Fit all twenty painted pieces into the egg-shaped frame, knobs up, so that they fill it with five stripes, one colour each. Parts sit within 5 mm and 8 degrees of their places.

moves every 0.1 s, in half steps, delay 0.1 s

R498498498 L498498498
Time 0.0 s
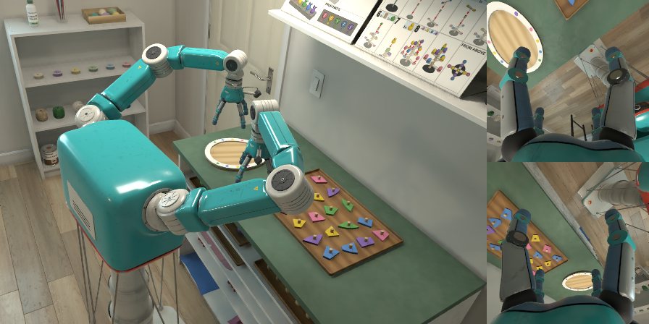C534 R527689515500600500437500578126t500427623i572500623m500572623r428500623e540648445 L503684596500600501564501423126t500573623i573500623m500427623r427500623e435644614

B500500498
B500500494
B500500487
L498496498 B500500480
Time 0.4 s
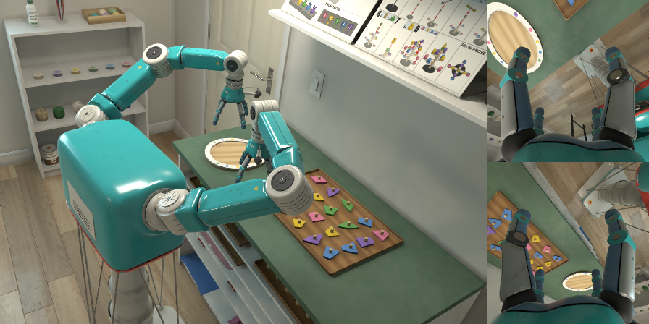C534 R527689514500600500438500578126t500427623i572500623m500572623r428500623e540648445 L504684595500600501563501423126t500573623i573500623m500427623r427500623e435644614

B501499474
L499496496 B501498469
B500497464
R502498498 B500496459
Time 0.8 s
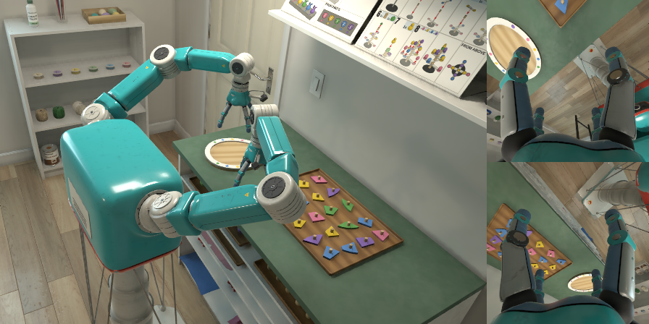C534 R526689507500600500444500583126t500427623i572500623m500572623r428500623e535648438 L510684589500600501557501418126t500573623i573500623m500427623r427500623e442644613

B501495454
B501493450
L502498500 B501492445
B501490441
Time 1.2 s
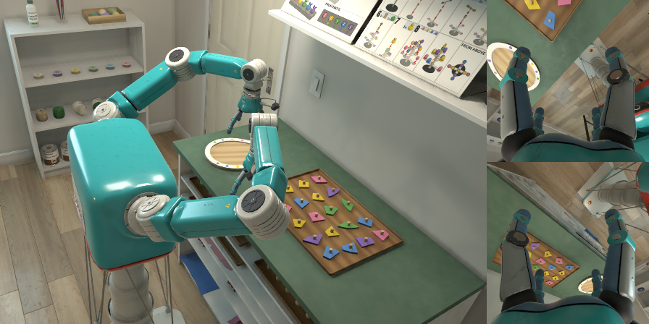C534 R525689493500600500457500590126t500427623i572500623m500572623r428500623e523648424 L520684577500600501544501410126t500573623i573500623m500427623r427500623e456644611

B501488438
L500498498 B501485435
B502483430
B503481427
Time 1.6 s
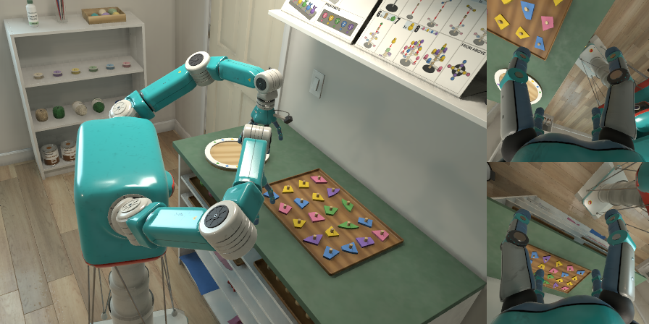C534 R519688475500600500476500597126t500427623i572500623m500572623r428500623e505648408 L532684558500600501526501403126t500573623i573500623m500427623r427500623e474644605

R500498498 B503478428
B504476424
B505473420
L501498496 B506471425
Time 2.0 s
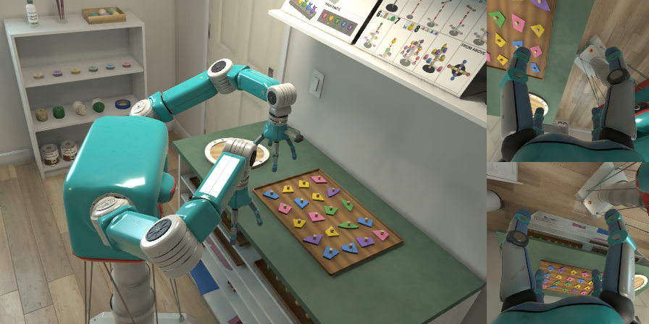C534 R508688455500600500500500600126t500427623i572500623m500572623r428500623e479648394 L540684533500600500502500400126t500573623i573500623m500427623r427500623e495644592

B506468426
R498498500 L498498500 B506465431
B506462436
B505460436
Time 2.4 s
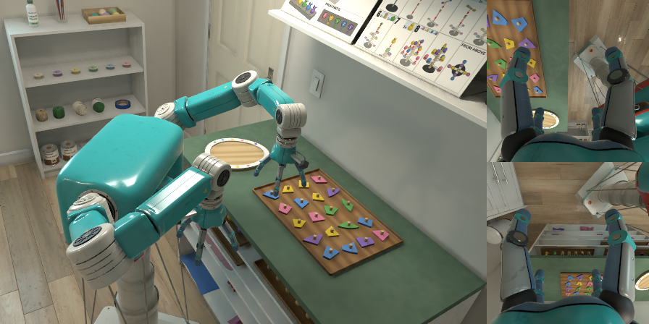C534 R492689437500600500526500597126t500427623i572500623m500572623r428500623e447648386 L544684503500600501475501403126t500573623i573500623m500427623r427500623e516644572

B505457436
B505454439
B504452440
B504449441
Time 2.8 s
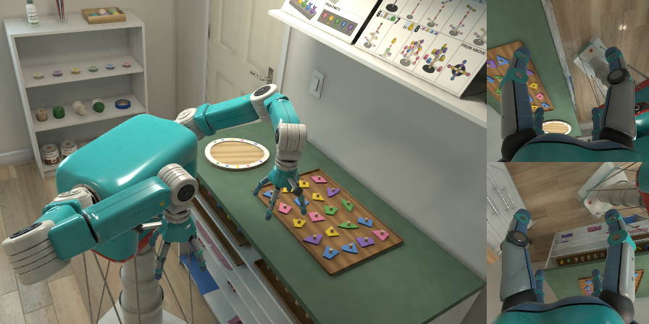C534 R475689424500600500549500587126t500427623i572500623m500572623r428500623e418648386 L541684476500600500452501412126t500573623i573500623m500427623r427500623e531644549

B504446444
R500498498 B503444447
B502441450
B502439454
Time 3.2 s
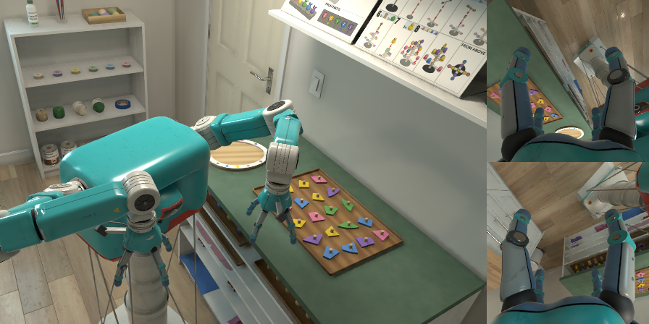C534 R457689416500600500568500574126t500427623i572500623m500572623r428500623e393648392 L533684451501600500433501425126t500573623i573500623m500427623r427500623e540644525

R500498500 B502436458
B501434463
B500432467
B500430472
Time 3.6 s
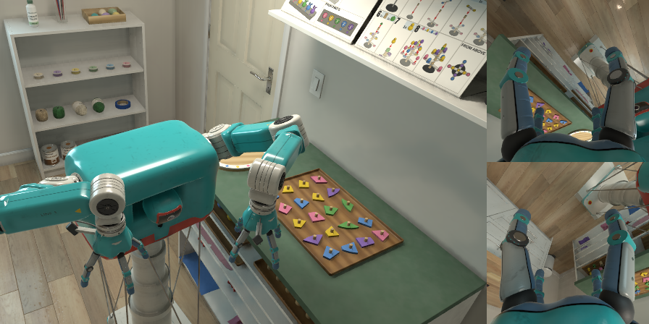C534 R442689412500600500580500560126t500427623i572500623m500572623r428500623e374648401 L523684433501600500421501439126t500573623i573500623m500427623r427500623e543644503

B499428478
B499426482
B498425488
B497424494
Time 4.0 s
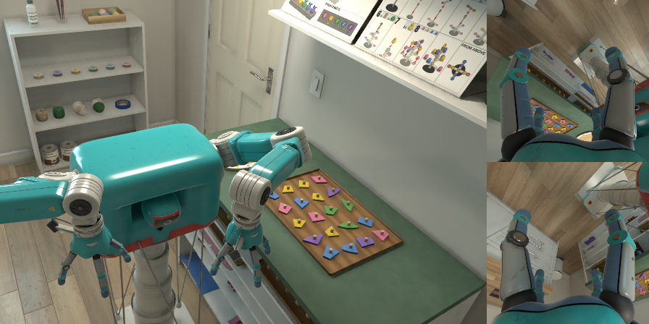C534 R431689411500600500587500550126t500427623i572500623m500572623r428500623e362648409 L515684421501600500414501449126t500573623i573500623m500427623r427500623e544644487

B497423493
B496425472
B497425469
hold
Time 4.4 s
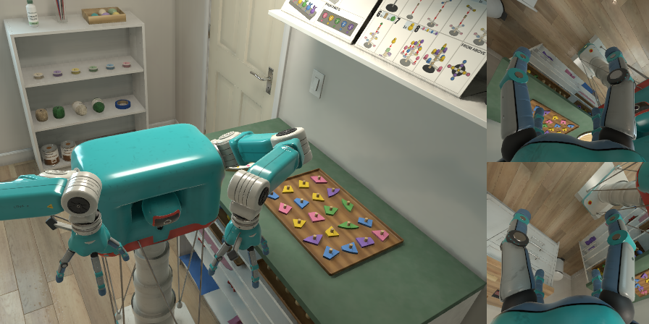C534 R429688412500600500588500547126t500427623i572500623m500572623r428500623e360648410 L513684421501600500413500451126t500573623i573500623m500427623r427500623e543644486

hold
hold
R501496506 L501494508
hold
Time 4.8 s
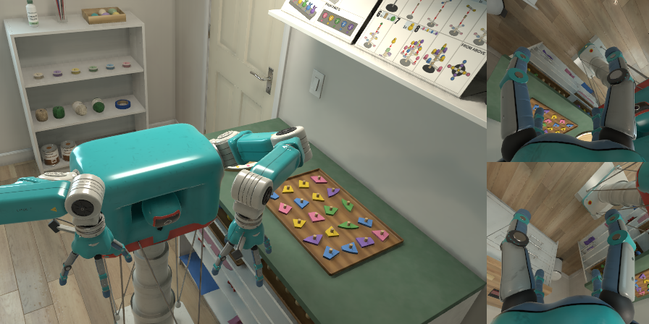C534 R433689412499600500586500551126t500427623i572500623m500572623r428500623e362648408 L517684424500600500415500448126t500573623i573500623m500427623r427500623e543644488

R494498499 L494496499
hold
hold
R507496503 L507498503
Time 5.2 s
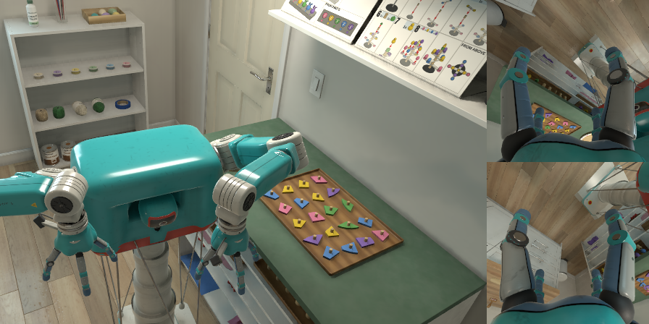C534 R425689411500600500590500544126t500427623i572500623m500572623r428500623e354648415 L508684417501600500411501455126t500573623i573500623m500427623r427500623e541644480

hold
R495496505 L494498503 B502501486
R484500499500502498500 L485498495502502498500i504500498r496500498
R491502496 L490500490502504500500i512500494r488500494
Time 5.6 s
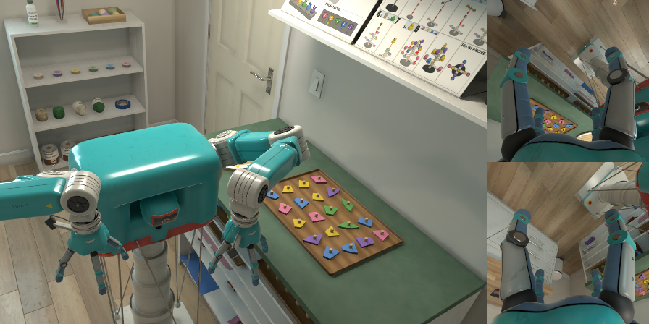C534 R430688412500600500586500551126t500427623i572500623m500572623r428500623e360648409 L514684423501600500414501448126t500573623i573500623m500427623r427500623e543644488

R497496505500502500500 Li515500492r485500492
R503494506500500500500 L503494508498498500500i516500491r484500491
R507496503500498500500 L504494511i513500491r487500491
L505498505500498500500i510500492r490500492
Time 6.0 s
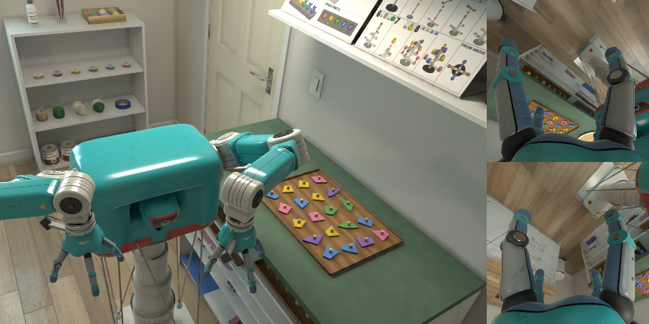C534 R428688411500600500588500548126t500427623i572500623m500572623r428500623e357648411 L512684420501600500413501451126t500573623i588500615m500427623r412500615e541644484

R504498499500498500500
L501498504
L499492506498500500500t500497500m500503500
R500498502 L502480512498500509500t500493502i499500501m500511503r501500501
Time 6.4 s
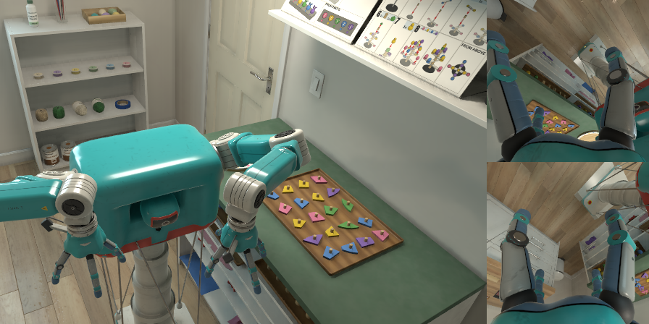C534 R429689411500600500587500549126t500427623i572500623m500572623r428500623e358648410 L513684420501600500413501451126t500573623i596500609m500427623r404500609e543644484

L506462519495502517500t500497500i501500500m500503500r499500500
L508440535489506528500t500492502i499500501m500512503r501500501
L511420549486508535500t500501499i501500500m500498499r499500500
R499496504 L514406563483508538500t500502499m500497499
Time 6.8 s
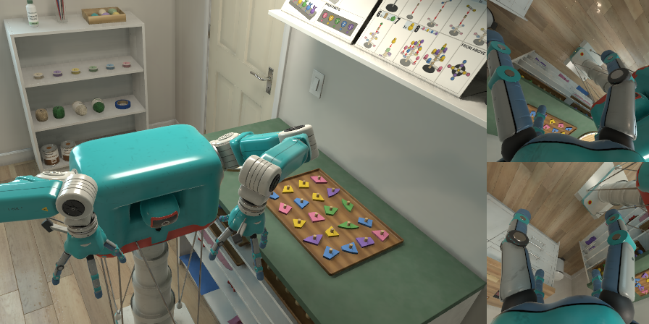C534 R430689411500600500587500549126t500427623i572500623m500572623r428500623e359648410 L514677424489599496413488453120t500567624i596500608m500434625r404500608e549643490

L515398572479510539500m500494498
L516394585476512537500
L515394595476512535500e552496592
L510400600475514529500e541496592
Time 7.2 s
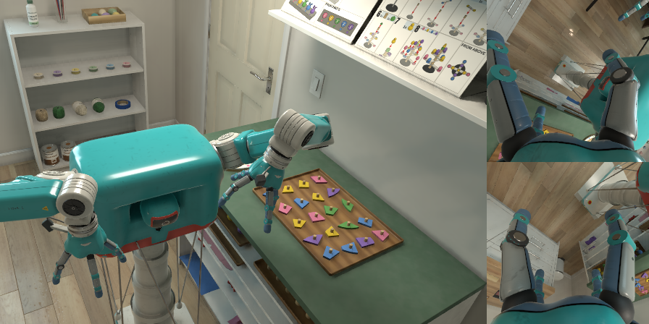C534 R430689411500600500587500549126t500427623i572500623m500572623r428500623e359648410 L517653442458589481418454465124t500569623i596500609m500432624r404500609e562642507

L507410602476514525500
R496498501 L501418608477514520500
L498426612479514516500
L490434620478514514500
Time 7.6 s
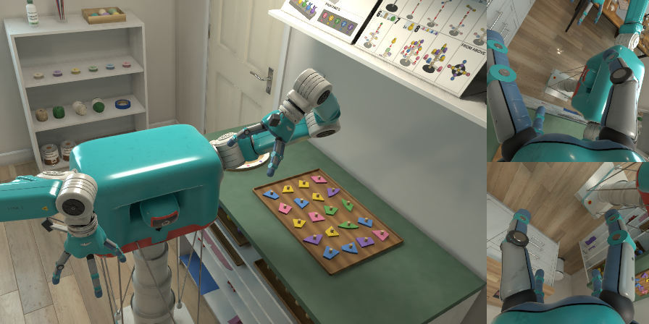C534 R430689411500600500587500549126t500427623i572500623m500572623r428500623e359648410 L518637461443577472424437481125t500569623i596500608m500431623r404500608e570642526

L482444621480516512500e511508583
L476456622483516507500
R498496502 L470464624487516506500
L464472625491520506500
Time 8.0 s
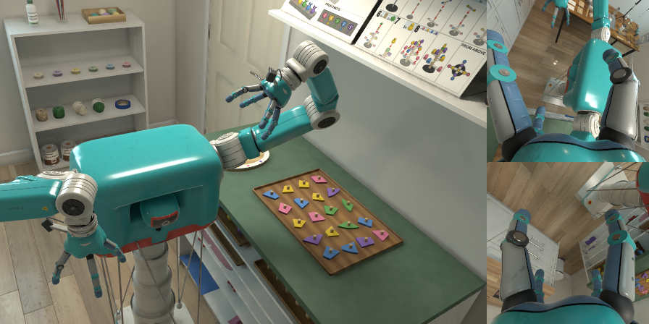C534 R429689411500600500587500549126t500427623i572500623m500572623r428500623e358648410 L513624490433566467429429502125t500569623i596500608m500431623r404500608e572644544

L460480627495522505500
L462486627501522504500e496508554
L469488628507524503500e495508550
L481490630511526504500e494512546
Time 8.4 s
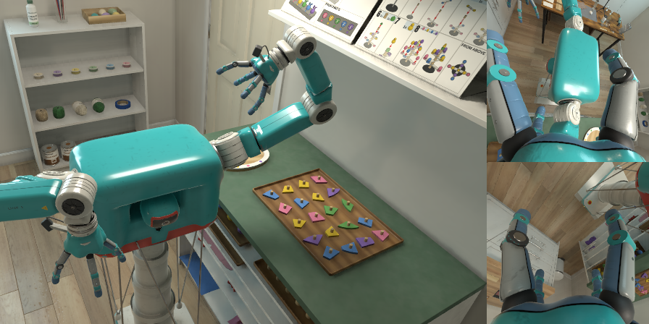C534 R429688411500600500587500549126t500427623i572500623m500572623r428500623e358648410 L505620517426563477433427515125t500569623i596500608m500431623r404500608e572646556

L495492629513526506500
L510496632513524506500
L519500635513522504500
L523508634510520500500
